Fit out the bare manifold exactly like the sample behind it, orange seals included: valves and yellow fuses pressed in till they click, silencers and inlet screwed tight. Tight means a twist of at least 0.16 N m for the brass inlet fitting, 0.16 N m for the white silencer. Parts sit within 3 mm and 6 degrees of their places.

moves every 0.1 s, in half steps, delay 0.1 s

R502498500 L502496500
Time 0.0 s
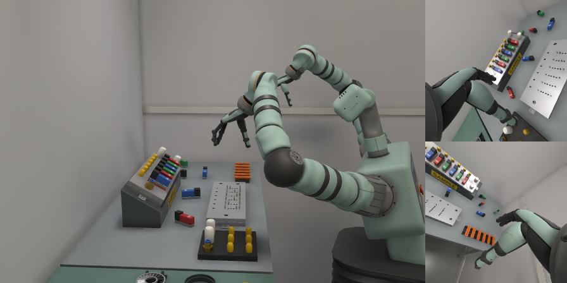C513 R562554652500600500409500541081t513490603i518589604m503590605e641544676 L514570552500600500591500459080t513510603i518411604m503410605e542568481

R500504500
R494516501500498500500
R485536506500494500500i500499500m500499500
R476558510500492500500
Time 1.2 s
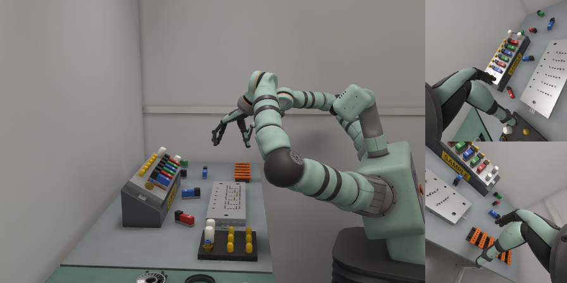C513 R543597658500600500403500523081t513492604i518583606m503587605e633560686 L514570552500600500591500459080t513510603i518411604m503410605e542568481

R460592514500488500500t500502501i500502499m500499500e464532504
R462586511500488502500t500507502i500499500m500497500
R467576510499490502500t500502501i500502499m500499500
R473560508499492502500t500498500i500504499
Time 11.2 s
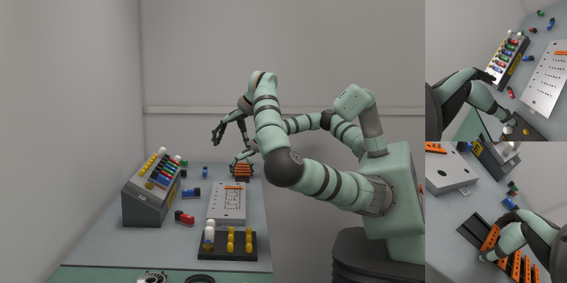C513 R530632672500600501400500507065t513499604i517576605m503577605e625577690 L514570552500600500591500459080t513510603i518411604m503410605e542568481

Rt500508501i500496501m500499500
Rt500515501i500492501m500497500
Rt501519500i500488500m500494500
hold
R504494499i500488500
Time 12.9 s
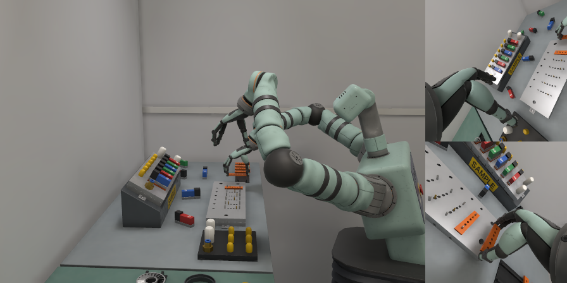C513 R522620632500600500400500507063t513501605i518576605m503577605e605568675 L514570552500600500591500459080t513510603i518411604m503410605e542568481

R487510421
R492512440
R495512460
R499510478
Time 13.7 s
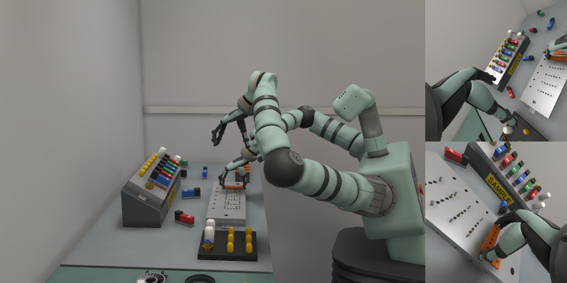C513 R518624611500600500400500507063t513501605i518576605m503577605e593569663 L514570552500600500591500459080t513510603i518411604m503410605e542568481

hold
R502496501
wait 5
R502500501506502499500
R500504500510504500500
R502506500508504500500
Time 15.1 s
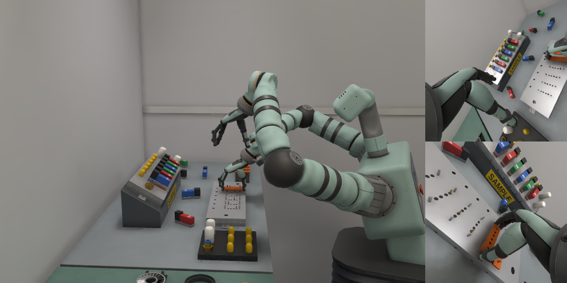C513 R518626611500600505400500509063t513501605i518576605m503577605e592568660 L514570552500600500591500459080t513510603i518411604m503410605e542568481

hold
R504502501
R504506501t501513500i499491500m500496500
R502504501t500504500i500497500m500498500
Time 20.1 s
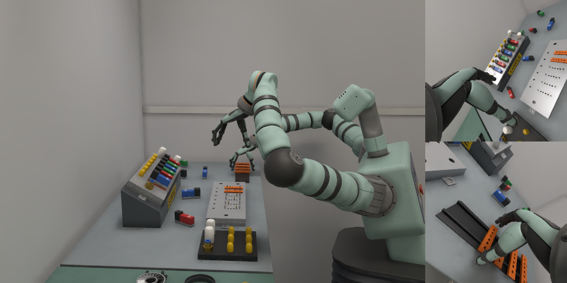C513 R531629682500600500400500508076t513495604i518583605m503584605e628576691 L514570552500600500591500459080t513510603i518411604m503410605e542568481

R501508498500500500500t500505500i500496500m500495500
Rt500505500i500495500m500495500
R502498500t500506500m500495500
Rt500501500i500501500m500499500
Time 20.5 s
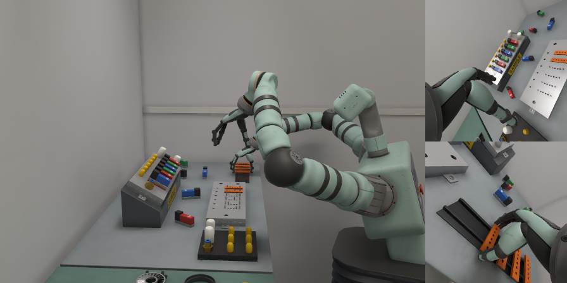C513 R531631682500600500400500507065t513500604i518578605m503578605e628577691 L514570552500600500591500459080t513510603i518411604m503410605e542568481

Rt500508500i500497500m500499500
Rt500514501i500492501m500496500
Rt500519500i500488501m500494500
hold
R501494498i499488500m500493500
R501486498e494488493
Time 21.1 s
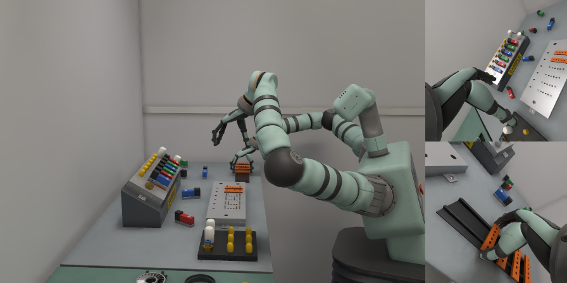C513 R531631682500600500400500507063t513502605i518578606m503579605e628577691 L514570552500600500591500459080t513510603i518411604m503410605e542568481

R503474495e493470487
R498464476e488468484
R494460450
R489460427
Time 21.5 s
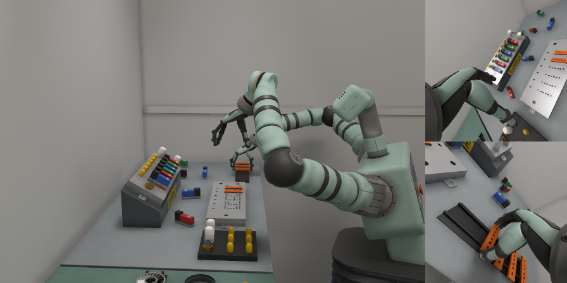C513 R531627680500600500400500507063t513502605i517577605m503578605e627571689 L514570552500600500591500459080t513510603i518411604m503410605e542568481

R486466409
R484476397
R483484393
R485490395
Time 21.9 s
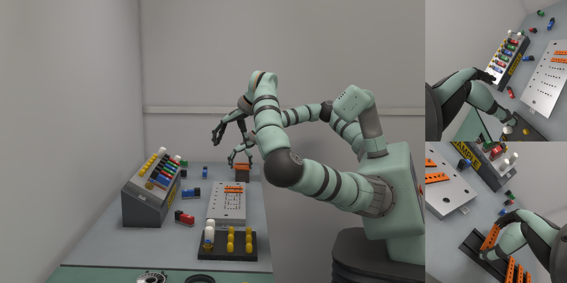C513 R527620658500600500400500507063t513502605i517577605m503578605e618565683 L514570552500600500591500459080t513510603i518411604m503410605e542568481

R485496395
R483498393
R485496395e442484446
R485496395
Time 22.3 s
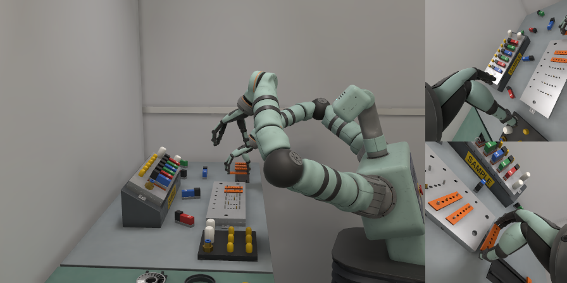C513 R523620635500600500400500507063t513502605i517577605m503578605e607561672 L514570552500600500591500459080t513510603i518411604m503410605e542568481

R485498395
R485502401
R487506411
R491510428
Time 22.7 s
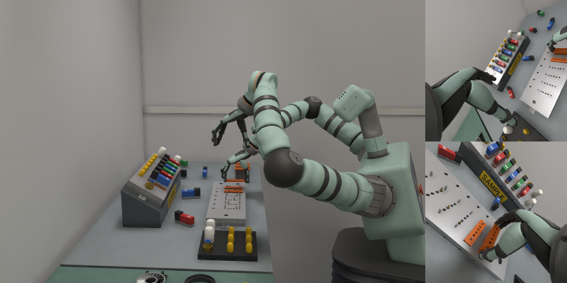C513 R520620615500600501400500507063t513502605i517577605m503578605e598559662 L514570552500600500591500459080t513510603i518411604m503410605e542568481

R493512444
R496510464
R499508480
R502504491
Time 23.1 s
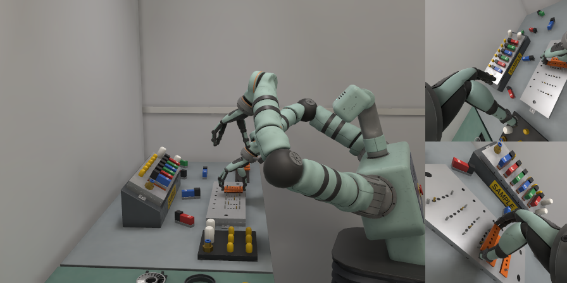C513 R518623601500600500400500507063t513502605i517577605m503578605e591561652 L514570552500600500591500459080t513510603i518411604m503410605e542568481

hold
hold
hold
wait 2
R503496503
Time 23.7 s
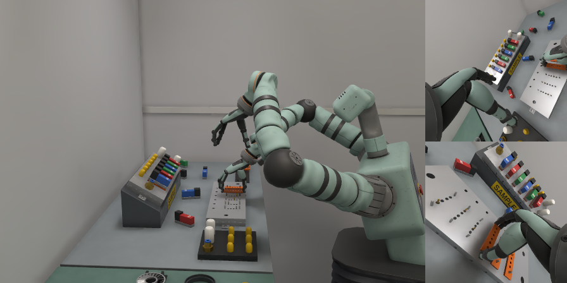C513 R517624601500600500400500507063t513502605i517577605m503578605e591561652 L514570552500600500591500459080t513510603i518411604m503410605e542568481

hold
hold
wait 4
R502500501506500499500
R502504500510500500500
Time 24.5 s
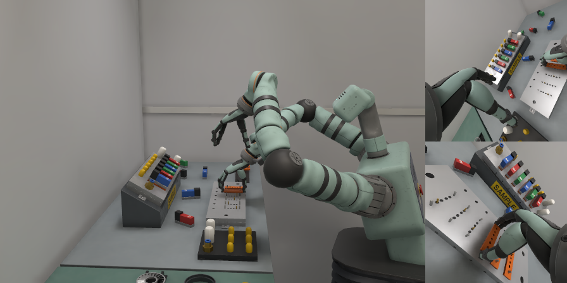C513 R517624601500600501400500507063t513502605i517577605m503578605e591561652 L514570552500600500591500459080t513510603i518411604m503410605e542568481

R502506500
R504508499
hold
hold
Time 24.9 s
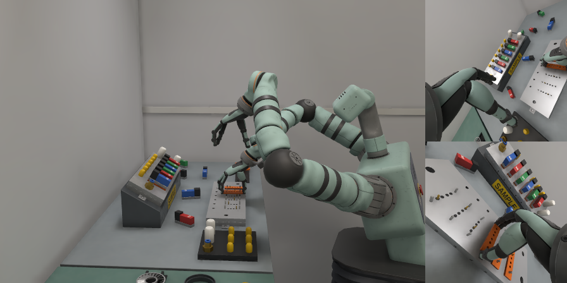C513 R517626601500600505400500507063t513502605i517577605m503578605e590561650 L514570552500600500591500459080t513510603i518411604m503410605e542568481

R502498501
hold
hold
R502502501
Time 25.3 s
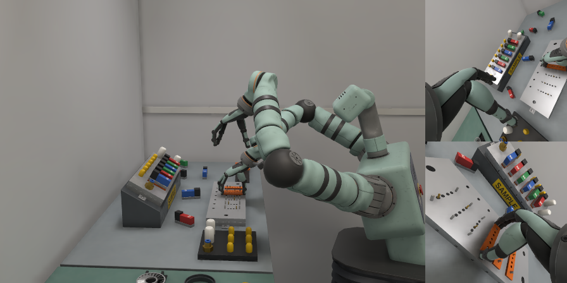C513 R517626601500600505400500507063t513502605i517577605m503578605e590561650 L514570552500600500591500459080t513510603i518411604m503410605e542568481

R502506501t501514500i500491501m500495500
Rt500505500i500497500m500498500
Rt500499500i500501500m500501500
Rt500499500i500501500
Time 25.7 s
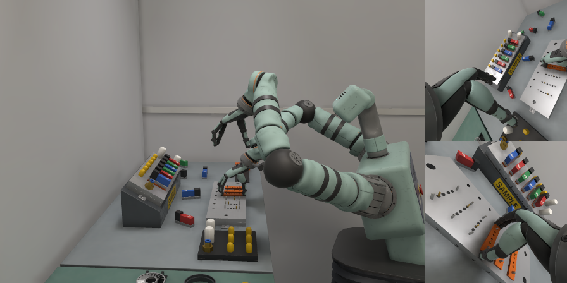C513 R517627601500600505400500507065t513501604i517578605m503579605e590561650 L514570552500600500591500459080t513510603i518411604m503410605e542568481

Rt500498500i500502500m500502500
Rt500498500i500502500m500503500
Rt500494500i500505500m500506500
R504486501t500494500i500505500m500506500
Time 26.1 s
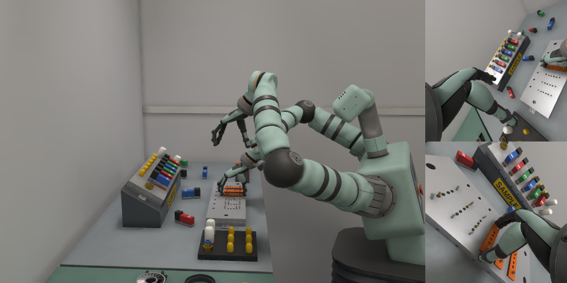C513 R517627601500600505400500507072t513497604i518582605m503582605e590561650 L514570552500600500591500459080t513510603i518411604m503410605e542568481

R504472501i500504500m500503500
R504454501m500501500
R502440501
R502428500
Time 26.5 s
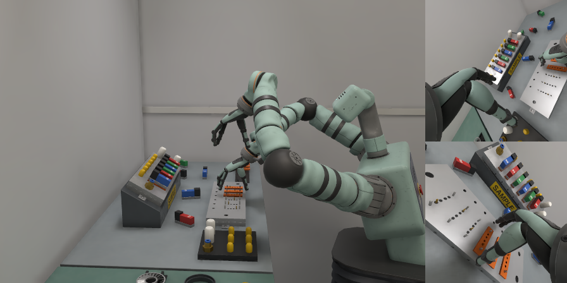C513 R517620601500600505400500507080t513493604i518586605m503585605e591559650 L514570552500600500591500459080t513510603i518411604m503410605e542568481

R504426499
R504434501
R502448501
R502464501
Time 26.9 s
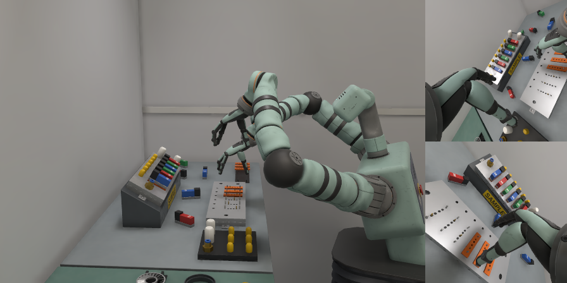C513 R517605601500600505400500507080t513493604i518586605m503585605e595552649 L514570552500600500591500459080t513510603i518411604m503410605e542568481

R502476501
R502488501
hold
hold
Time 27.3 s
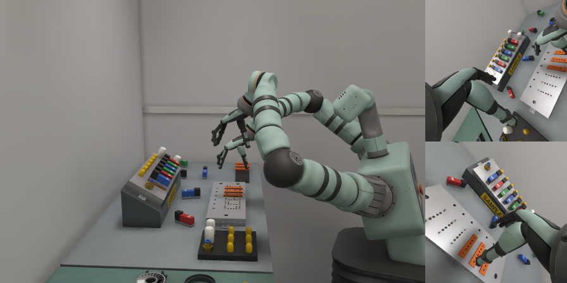C513 R517602601500600505400500507080t513493604i518586605m503585605e596551649 L514570552500600500591500459080t513510603i518411604m503410605e542568481

hold
R503498497498500499500
R506500490491500498500e496504501
R508502482481500496500e497506507
R510502471468502495500e497512513
R512502462455504492500e494520518
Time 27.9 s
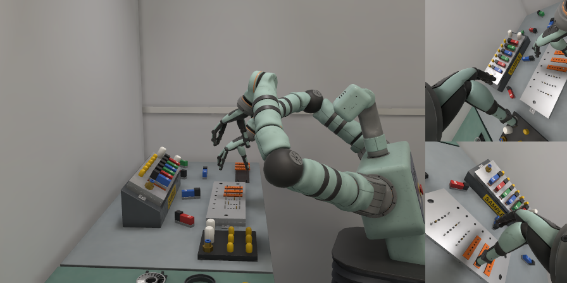C513 R518603598502600497400502507080t513493604i518586605m503585605e596551649 L514570552500600500591500459080t513510603i518411604m503410605e542568481

R514496454444506489500e495522522 L502496501
R512484446435508487500e496526526
R511468444424512485500e494530528
R508452447414518484500e498534535
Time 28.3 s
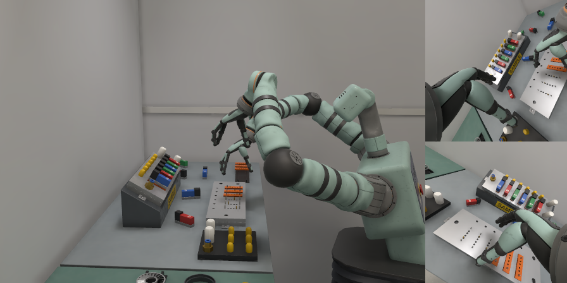C513 R520601585509587452402515509080t513493604i518586605m503585605e595556655 L514570552500600500591500459080t513510603i518411604m503410605e542568481

R500434457403524480500e501534537
R490412474394530476500e499540537
R477398499388536471500e502548543
R463392534383544466500e506548544
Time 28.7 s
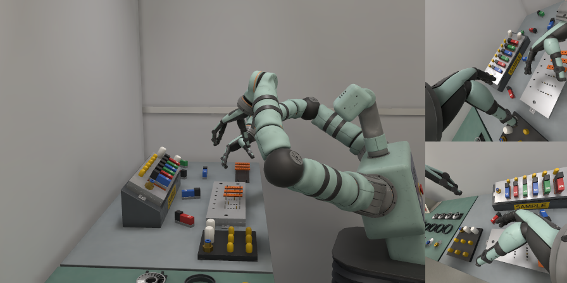C513 R520587575507541409407535509080t513493604i518586605m503585605e596561661 L514570552500600500591500459080t513510603i518411604m503410605e542568481

R447396572380550463500e506550544
R438410611379556459500e512550540
R436436647378560455500e514546540
R441472674377564451500e518552543
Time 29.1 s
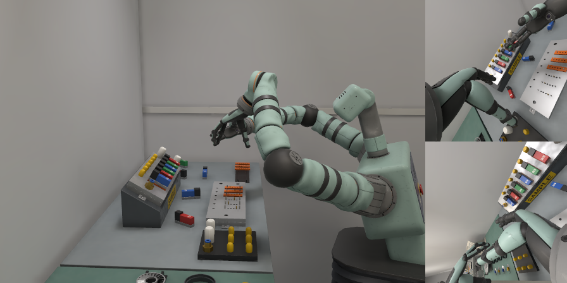C513 R507563590470459414423564496080t513493604i518586605m503585605e599569670 L514570552500600500591500459080t513510603i518411604m503410605e542568481

R448512695378566447500
R463536714372568444500
R486542725354570448500
R511550717339572456500
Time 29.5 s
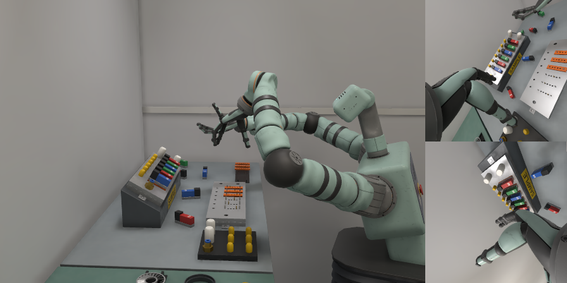C513 R492564641420441511443570456080t513493604i518586605m503585605e606580681 L514570552500600500591500459080t513510603i518411604m503410605e542568481

R536566693339572464500
R556576657347570471500
R570578621359568476500
R576572587372566479500e525516517
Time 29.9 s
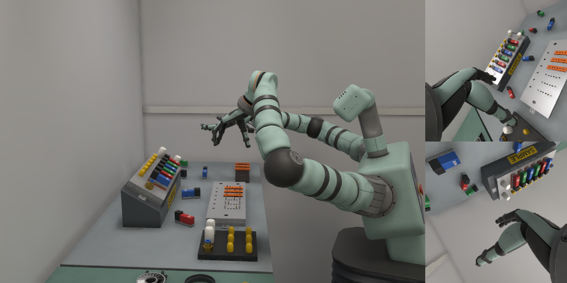C513 R501582682440523577424516437080t513493604i517586605m503585605e612585686 L514570552500600500591500459080t513510603i518411604m503410605e542568481

R578562560384562480500e518520514
R575550538399556481500e517514512
R569538523411550482500e517510510
R562524512424544483500e516508508
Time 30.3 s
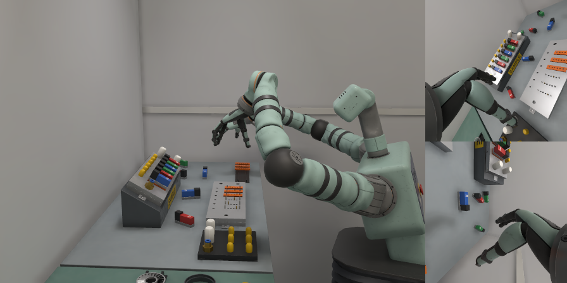C513 R517597692475580554405490470080t513493604i518586605m503586605e617588689 L514570552500600500591500459080t513510603i518411604m503410605e542568481

R555514507437538484500e510508506
R544508504449530485500e505508503
R535502500462522488500e500506502
R526500498473516492500
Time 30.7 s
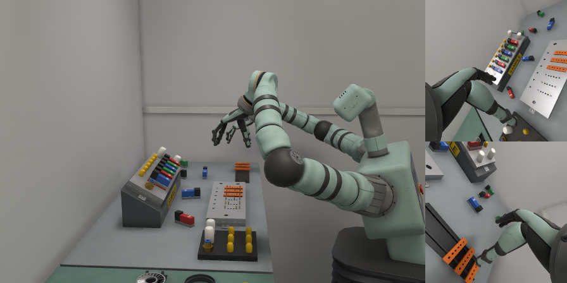C513 R530602693497599510400496504080t513493604i518586605m503586605e622589692 L514570552500600500591500459080t513510603i518411604m503410605e542568481

R516498498485510495500
R508496498493504497500
hold
hold
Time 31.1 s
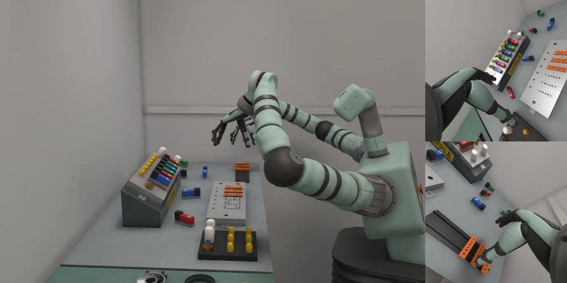C513 R532602693500600500401500511080t513493604i518586605m503586605e622589692 L514570552500600500591500459080t513510603i518411604m503410605e542568481

hold
R502498500
R502502500
R502510500
R501524498
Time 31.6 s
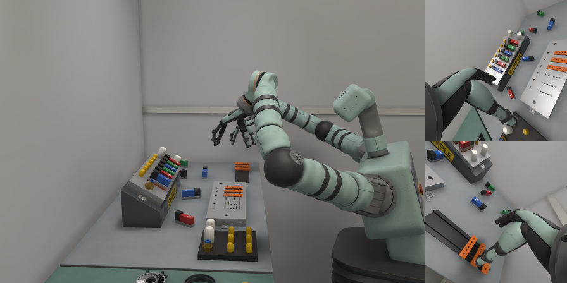C513 R532603693500600500401500510080t513493604i518586605m503586605e623590692 L514570552500600500591500459080t513510603i518411604m503410605e542568481

R501542498
R502556500
R502566500
R502564500
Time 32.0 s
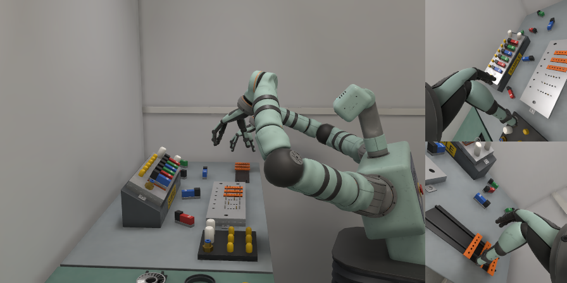C513 R532614693500600500401500510080t513493604i518586605m503586605e625596694 L514570552500600500591500459080t513510603i518411604m503410605e542568481

R503552497
R503538497
R502524500
R501514498
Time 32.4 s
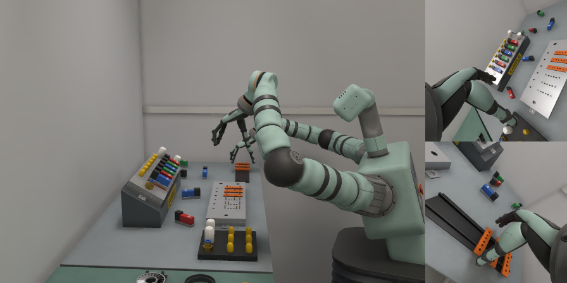C513 R532625693500600500401500510080t513493604i518586605m503586605e627600694 L514570552500600500591500459080t513510603i518411604m503410605e542568481

R501504498
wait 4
R501496498
hold
hold
hold
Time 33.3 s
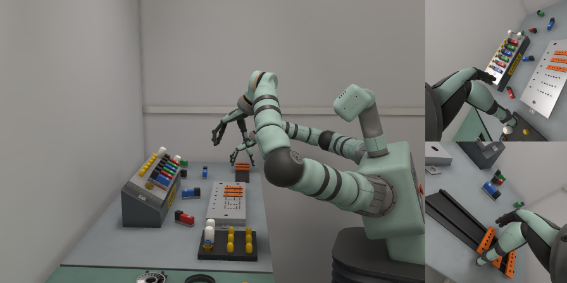C513 R532627692500600500401500510080t513493604i518586605m503586605e627600694 L514570552500600500591500459080t513510603i518411604m503410605e542568481

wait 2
R502508500500498502500
R500518502500494502500t500503500i500497500m500497500
R500518502t500506500i500495500m500495500
R502516500500498500500i500495500
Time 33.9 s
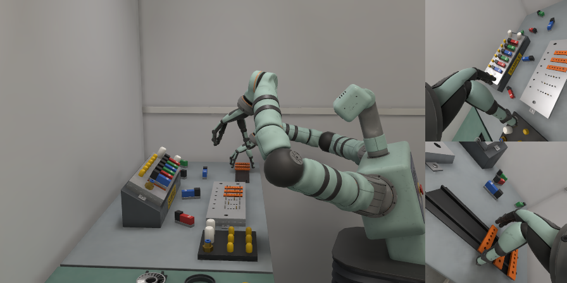C513 R532629693499600500400499508077t513495605i517584606m503584605e627602694 L514570552500600500591500459080t513510603i518411604m503410605e542568481

R501508498t500505500i500496500m500495500
Rt500505500i500496500m500495500
Rt500505500i500496500m500495500
Rt500501500i500499500m501500500
